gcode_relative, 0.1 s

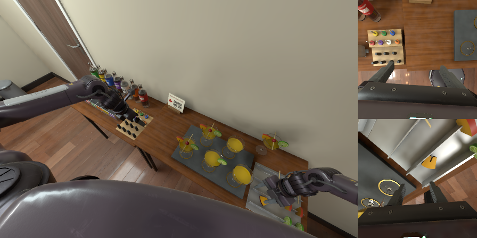R 289 -362 86, -11 22 -97, -81 -58 -4, 57. L 473 342 243, 27 -13 -96, -43 -90 0, 110. Base. Camera 126 17 818, 56 14 -81, 23 -97 0

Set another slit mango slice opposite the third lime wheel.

T1 G91 G1 X-5.0 Y-5.6 Z-0.2 A-1.3 B-1.4 C4.9 S57.5
